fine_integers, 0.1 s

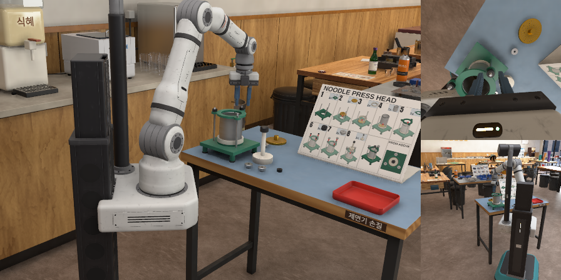R 382 411 196, 0 0 -100, 100 -5 0, 34. Base. Camera 49 -1415 656, 11 94 -32, 99 -11 3
38241,41107,19587,-22752,-21636,70,3375,0,0,0

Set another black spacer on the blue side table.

38247,41113,18265,-22750,-21635,48,0,28,1,0
